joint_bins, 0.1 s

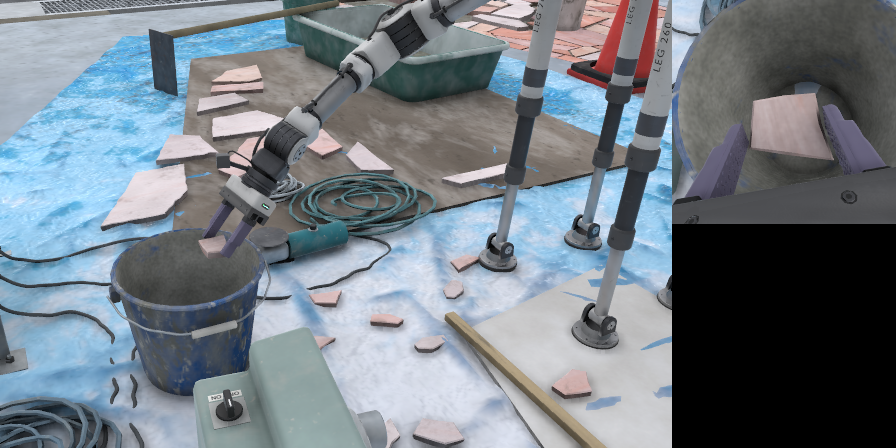R joints -120 -58 72 73 40 -27 -148, 872 -115 270, 66 11 -75, 15 -99 -1, 65. Torso joints 317. Camera 1178 951 917, -40 -78 -48, -90 44 3

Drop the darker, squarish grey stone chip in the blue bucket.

111 127 122 102 151 144 118 127 128
